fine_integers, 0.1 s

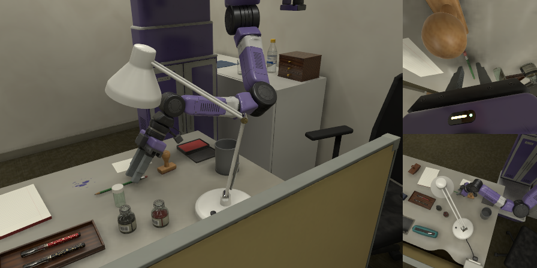R 520 -622 24, -1 -60 -80, 100 0 -1, 36. Camera 1369 -900 553, -77 49 -41, 55 83 -3
52004,-62188,2395,18554,18507,-6253,3565

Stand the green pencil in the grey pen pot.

51949,-62340,1442,18541,18498,-6261,3565
